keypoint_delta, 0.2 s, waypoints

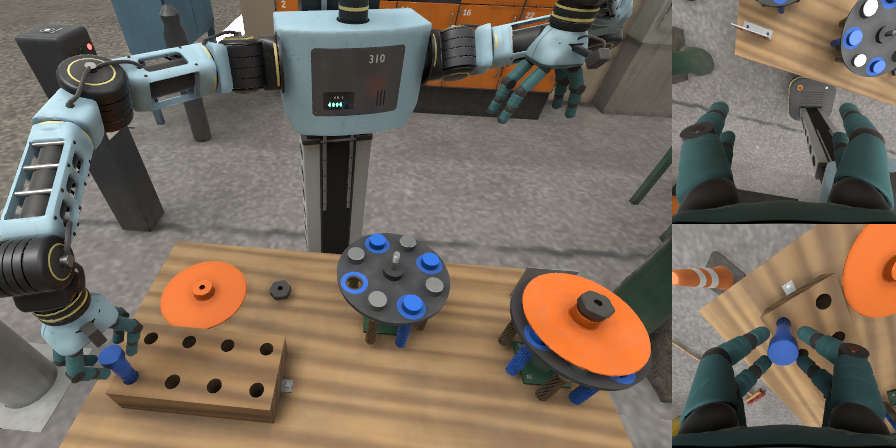R -348 544 258, 0 100 0, 57 0 82, 28, tips 18 -22 131, 19 22 131, -19 22 131, -19 -22 131. L 360 279 597, 0 100 0, -98 0 -19, 112, tips 19 66 131, 19 -66 131, -19 -66 131, -19 66 131. Base. Camera 1441, 1 69 72, 100 -2 0

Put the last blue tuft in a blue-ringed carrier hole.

R500500500503500504498500496t500502500i500498500m500497500r500503500 B500500500
